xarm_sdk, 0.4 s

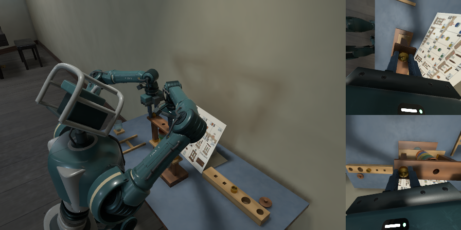R 423 -11 319, 0 0 -100, -25 97 0, 26. L 427 169 317, 0 0 -100, 100 1 0, 26. Base. Camera -98 -717 924, 51 69 -51, 80 -60 -3
right.set_servo_cartesian([423.5, -11.2, 318.6, -179.8, 0.0, -165.4])
right.set_gripper_position(199)
left.set_servo_cartesian([426.9, 169.0, 317.3, -179.8, -0.2, 90.5])
left.set_gripper_position(202)
base.move(0.0, 0.0, 0.0)

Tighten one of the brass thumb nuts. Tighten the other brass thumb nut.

right.set_servo_cartesian([423.9, -12.0, 315.6, -179.8, 0.2, -188.5])
right.set_gripper_position(107)
left.set_servo_cartesian([426.8, 169.0, 313.3, -180.0, -0.2, 67.4])
left.set_gripper_position(104)
base.move(-0.1, -0.1, 0.0)
